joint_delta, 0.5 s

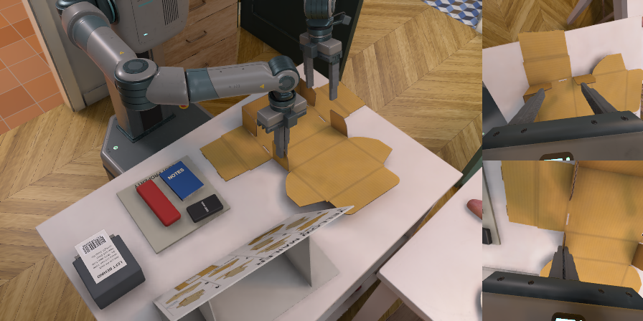R joints 99 15 -94 72 90 -87 67, 742 -57 65, 16 -3 -99, 16 99 -1, 2. L joints 110 38 -103 101 92 -76 -36, 677 183 105, 29 -5 -96, 94 -16 29, 94. Torso joints 554. Base. Camera 1186 -677 1021, -42 43 -80, 69 72 3

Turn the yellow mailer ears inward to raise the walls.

R533547398883128513882498 L494497497491504500493501 T499 B500500500
